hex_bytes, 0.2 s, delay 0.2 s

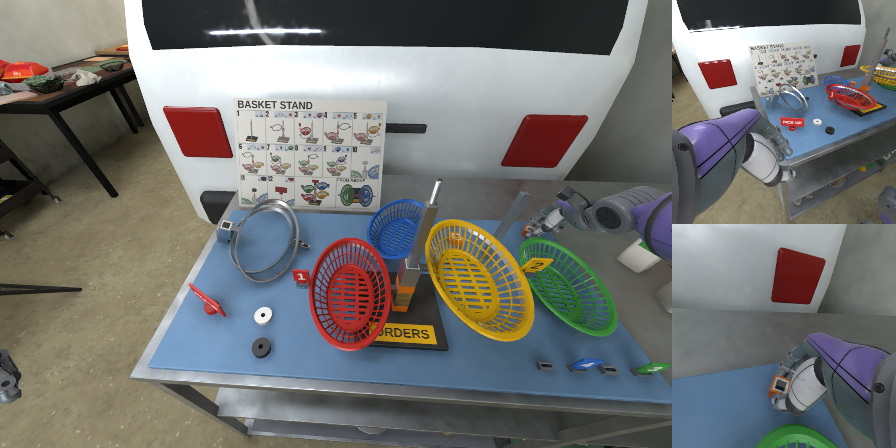R 507 461 463, -26 94 21, 63 0 78, 22, tips 15 27 124, 24 64 126, 6 64 125, -10 40 64. L -368 325 58, 49 87 -8, -15 0 -99, 15, tips 15 -32 125, 24 -61 125, 7 -62 125, -10 -40 66. Base. Head -11 44. Camera 1272, 0 69 72, 100 0 0

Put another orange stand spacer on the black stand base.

8507FC727800800800ED180180F7FB8008008008008008008008007EF800800800800800800D8F800800800800800800800800800800800800800800800800800
